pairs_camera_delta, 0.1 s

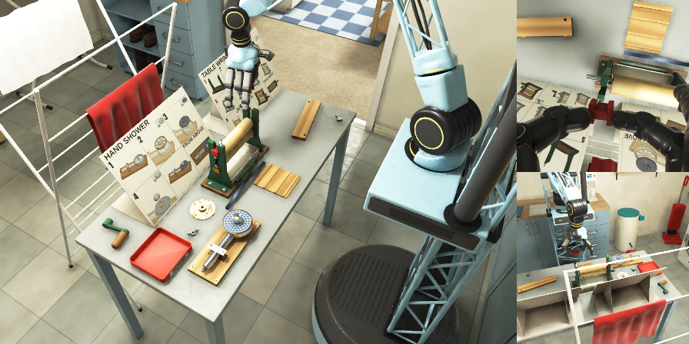R -33 -293 1450, 10 63 77, -39 74 -55, 22, tips 0 -26 158, 30 95 177, 0 19 160, -30 95 176. Camera 1160, 0 -69 -73

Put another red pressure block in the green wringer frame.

position x=+3 y=+19 z=+32 rotation rx=+0.5 ry=+4.2 rz=+3.6 grip=-15 thumb thumb_x=+0 thumb_y=+4 thumb_z=-2 index index_x=+0 index_y=+0 index_z=+0 middle middle_x=+0 middle_y=-6 middle_z=-3 ring ring_x=+0 ring_y=+0 ring_z=+0
